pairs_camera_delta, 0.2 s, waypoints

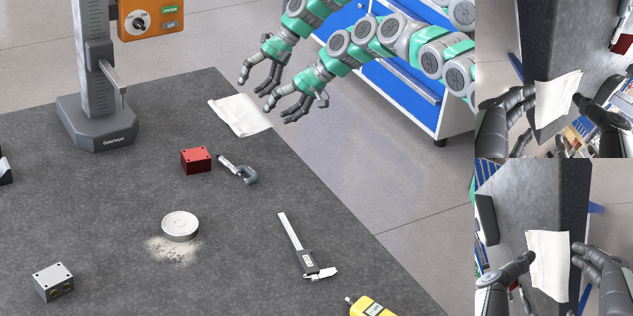R 39 -193 2058, -58 78 23, 65 28 70, 56, tips 0 -37 146, 12 36 147, -12 36 147. L 103 -116 1952, -68 60 43, -65 -22 -72, 56, tips 0 37 145, 12 -36 147, -12 -36 147. Camera 1115, 4 -80 -60

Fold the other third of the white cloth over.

R: position x=+0 y=+25 z=+19 rotation rx=-0.9 ry=+0.4 rz=+0.7 grip=-1 thumb thumb_x=+0 thumb_y=+0 thumb_z=+0 index index_x=+0 index_y=+0 index_z=+0 middle middle_x=+0 middle_y=+0 middle_z=+0 | L: position x=-2 y=+20 z=+30 rotation rx=-2.3 ry=-4.1 rz=+4.6 grip=+1 thumb thumb_x=+0 thumb_y=+1 thumb_z=+0 index index_x=+0 index_y=-1 index_z=-1 middle middle_x=+0 middle_y=+0 middle_z=+0
